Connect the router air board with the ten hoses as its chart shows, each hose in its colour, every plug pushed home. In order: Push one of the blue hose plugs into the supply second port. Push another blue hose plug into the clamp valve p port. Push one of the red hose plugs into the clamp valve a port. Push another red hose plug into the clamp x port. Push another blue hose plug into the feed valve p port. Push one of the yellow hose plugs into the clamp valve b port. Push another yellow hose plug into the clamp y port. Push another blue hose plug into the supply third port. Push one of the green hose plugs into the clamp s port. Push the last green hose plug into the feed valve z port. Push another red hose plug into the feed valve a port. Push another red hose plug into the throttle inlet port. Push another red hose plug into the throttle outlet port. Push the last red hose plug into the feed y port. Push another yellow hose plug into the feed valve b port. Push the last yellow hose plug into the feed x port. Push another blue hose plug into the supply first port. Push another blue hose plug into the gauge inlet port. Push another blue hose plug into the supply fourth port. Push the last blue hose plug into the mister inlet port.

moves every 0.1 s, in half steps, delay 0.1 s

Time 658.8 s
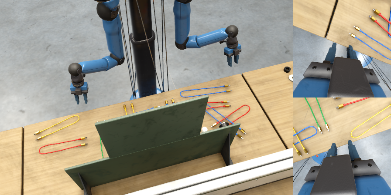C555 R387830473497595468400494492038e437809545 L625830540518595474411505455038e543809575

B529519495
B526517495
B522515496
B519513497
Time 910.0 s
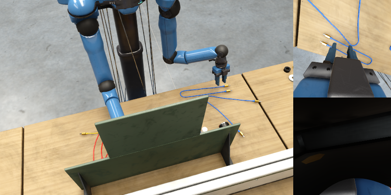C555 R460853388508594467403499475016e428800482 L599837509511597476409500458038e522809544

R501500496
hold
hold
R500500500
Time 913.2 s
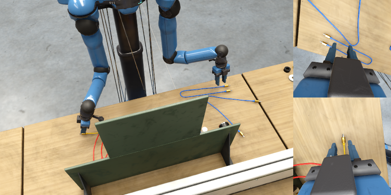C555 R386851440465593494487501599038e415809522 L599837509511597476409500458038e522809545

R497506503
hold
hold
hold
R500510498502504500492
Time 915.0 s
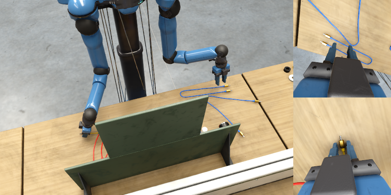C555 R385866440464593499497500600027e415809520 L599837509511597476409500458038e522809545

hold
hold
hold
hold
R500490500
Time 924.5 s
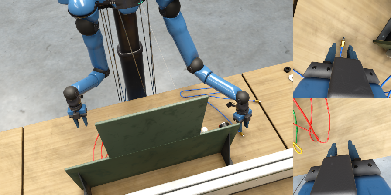C555 R388830437505596471401501487038e415809519 L623853437518594470415500448038e555793510

R387526547503506503500 L500498500
R415520534503506503500
R445514521
R473506510
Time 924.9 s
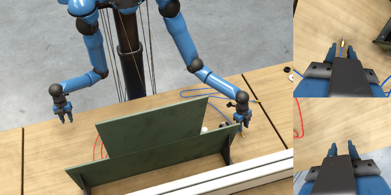C555 R365836446503596473400500492038e413809517 L623853437518594470415500448038e555793510

hold
R500500502
hold
L500502500498500500492
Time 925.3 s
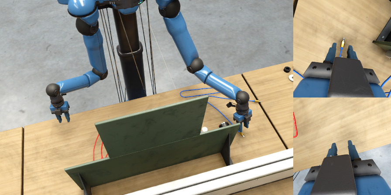C555 R362837448502597474400500492038e412809516 L623853436518594470415500448038e555793510

L498510500
L497520497500502500500
L497534495500504498500
L497542495
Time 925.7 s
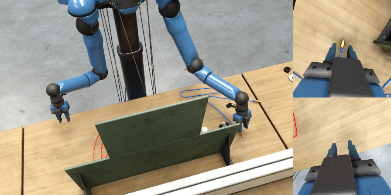C555 R362837448502597474400500492038e413809516 L623856436518593469415500448032e555793510

L499540498500502500500
L500534498
L500522500
L498512501
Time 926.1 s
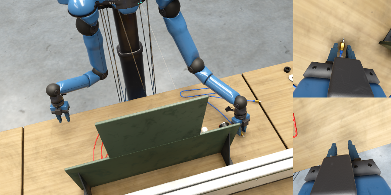C555 R362837448501597474400500492038e413809516 L623864435518593469414500450030e557792508

hold
hold
L500502500500500500471
hold
hold
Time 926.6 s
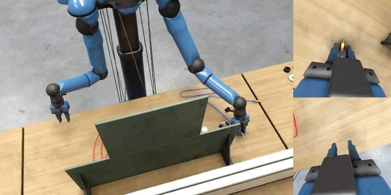C555 R362837448502597474400500492038e413809516 L623866435518593469414500449029e557792508

hold
hold
hold
hold
hold
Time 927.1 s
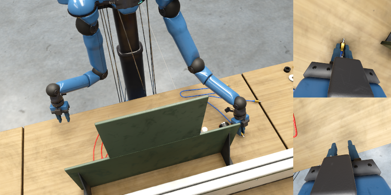C555 R361837448502597474400500492038e413809516 L623866435518593469414500450016e557792508

L500490500
L497476503
L480456520498502500500
L457442539498504500500
L428438546500506500500
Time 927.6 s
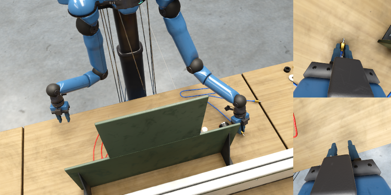C555 R362837447501597474400499493038e413809516 L621861437518593468413500450016e553795511

L407440542502508500500
L399436530502510500500
L400432518501512502500
L402448504501512502500
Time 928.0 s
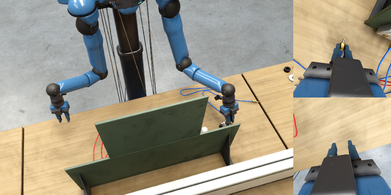C555 R361837448501597474400500493038e413809516 L603847446517593467411501455016e539804523

L404466496500514502500
L404480502500518500500
L407492509500520500500
L433514489500518502500
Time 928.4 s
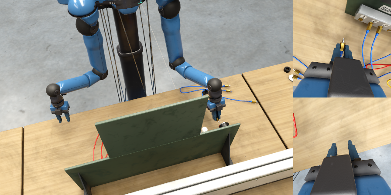C555 R362837447501597474400499493038e413809516 L581838446513593466406501465016e530807529

L466536462500512502500
L497550439
L515552427500502500500
L517542432
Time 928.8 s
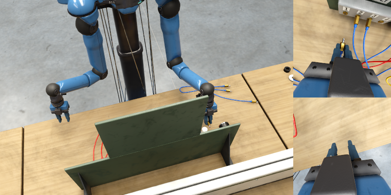C555 R361837448502597474400500493038e413809516 L572845440510593465404500474016e529807528

L514530446
L510516468
L503504486
L501500494
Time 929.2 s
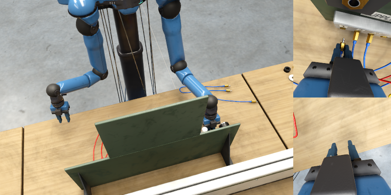C555 R362837447501597474400499492038e413809516 L576852428509593465403500474016e533804519

hold
hold
L500502498
hold
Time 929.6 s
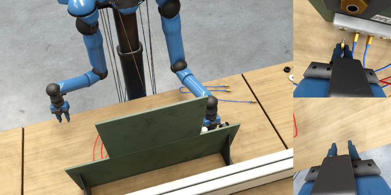C555 R361837448502597474400500492038e413809516 L576852427510593465403500474016e533803518

L500498500
hold
hold
hold
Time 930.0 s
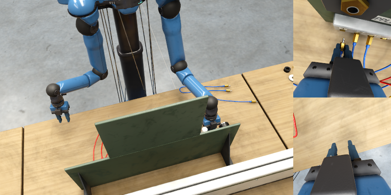C555 R362837448502597474400500492038e413809516 L576852427510593465403500474016e533803518

L508500494
L513500489
L514498487
L510498486
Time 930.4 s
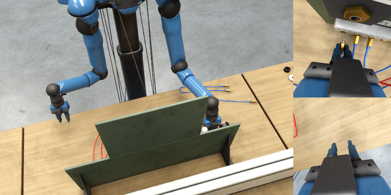C555 R362837448502597474400500492038e413809516 L577852425510593465403500474016e534803517

L508498484
L506500485
L504498483
L505498481498500500500
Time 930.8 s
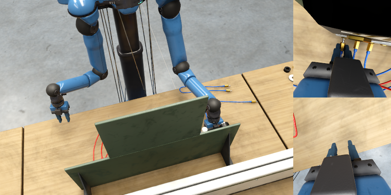C555 R362837448502597474400500492038e413809516 L579852422510593465403500474016e536801513

L504496485
hold
hold
L503496486496500499500
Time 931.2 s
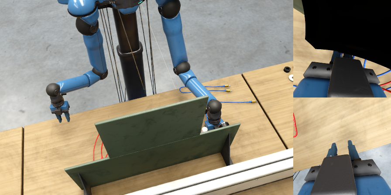C555 R362837448502597474400500492038e413809516 L580852420509593465403500474016e537800511

L505496481494500499500
L508494477
L509494473
L509494471493500496500
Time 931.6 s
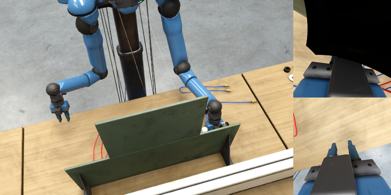C555 R361836448502597474400500492038e413809516 L580852420509593465403500474016e537800510

L507494473
hold
hold
L506496485496500499500
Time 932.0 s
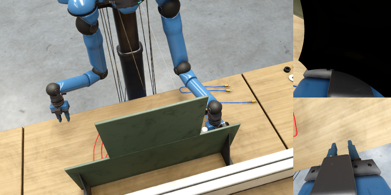C555 R361836448502597474400500492038e413809516 L580853419509593465403500474016e538799509

L502498492
L501498494498500500500
L501498494498500500500
hold
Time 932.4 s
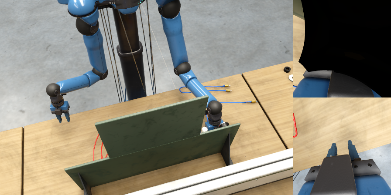C555 R362837448501597474400500493038e413809516 L580852419509593466403500474016e537800510

hold
L500498500
L499498506500500500500
hold
